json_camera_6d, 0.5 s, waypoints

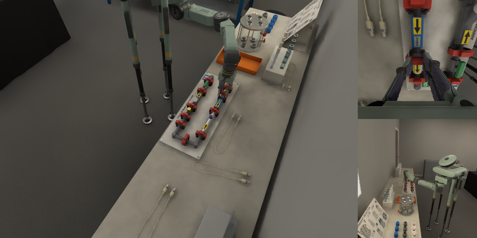R 262 -164 1331, 0 59 81, -88 -38 28, 27. Base. Camera 1080, -1 -59 -81
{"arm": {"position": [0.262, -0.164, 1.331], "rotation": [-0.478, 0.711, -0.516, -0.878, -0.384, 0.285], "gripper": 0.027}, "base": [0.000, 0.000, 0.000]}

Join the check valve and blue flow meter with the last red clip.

{"arm": {"position": [0.263, -0.156, 1.342], "rotation": [-0.478, 0.711, -0.516, -0.878, -0.385, 0.284], "gripper": 0.000}, "base": [0.000, 0.000, 0.000]}
